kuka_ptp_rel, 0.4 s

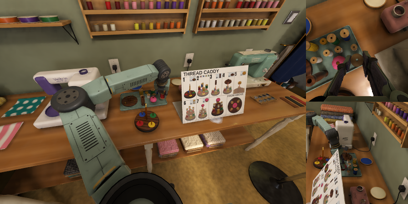R joints -33 101 85 106 96 74 -48, 766 -222 86, 37 -21 -90, -48 -88 1, 31. Torso joints 561. Base. Camera 236 -20 536, 71 -18 -68, -25 -97 0

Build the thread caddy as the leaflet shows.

PTP_REL {A1 -10.38, A2 2.19, A3 -8.56, A4 13.62, A5 -6.97, A6 2.37, A7 2.68}
GRIP(0.0)
